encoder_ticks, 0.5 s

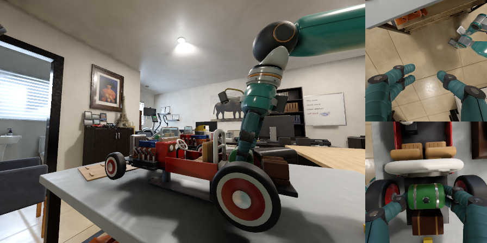R joints 122 91 -79 135 101 -71 111, 418 -181 99, 17 21 -96, 78 -63 0, 53, tips 0 -35 145, 12 35 147, -12 35 147. L joints 122 105 -63 118 -63 106 -103, 392 343 216, 0 0 -100, -87 -50 0, 39, tips 0 29 145, 12 -28 147, -12 -28 146. Torso joints 353. Base. Camera 178 -14 153, 99 -16 7, -16 -99 0
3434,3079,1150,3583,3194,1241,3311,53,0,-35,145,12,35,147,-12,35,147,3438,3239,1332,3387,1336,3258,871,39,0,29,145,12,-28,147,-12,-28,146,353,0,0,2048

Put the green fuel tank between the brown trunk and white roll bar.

3432,3079,1149,3583,3192,1242,3311,64,0,-41,145,12,41,147,-12,41,147,3438,3238,1332,3387,1336,3259,871,40,0,29,146,12,-28,146,-12,-28,146,353,0,0,2048
